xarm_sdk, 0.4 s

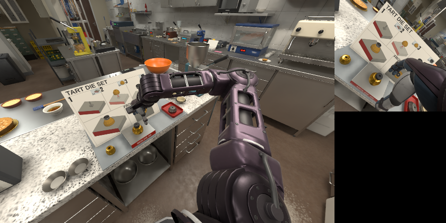R 452 -216 193, 0 0 -100, 100 -3 0, 70, tips 12 -2 104, 20 80 105, 6 81 105, -8 34 55, -18 33 50. Base. Head -43 41. Camera 113 -60 532, 56 -51 -65, -68 -74 0
arm.set_servo_cartesian([452.3, -216.0, 193.4, -179.7, 0.0, 88.3])
arm.set_gripper_position(742)
arm.move_thumb(12.3, -2.4, 104.2)
arm.move_index(19.8, 80.4, 105.2)
arm.move_middle(5.6, 80.7, 105.3)
arm.move_ring(-8.3, 34.0, 55.5)
arm.move_little(-17.6, 33.1, 49.7)
base.move(0.0, 0.0, 0.0)
head.move(-42.7, 40.8)

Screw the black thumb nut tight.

finish()
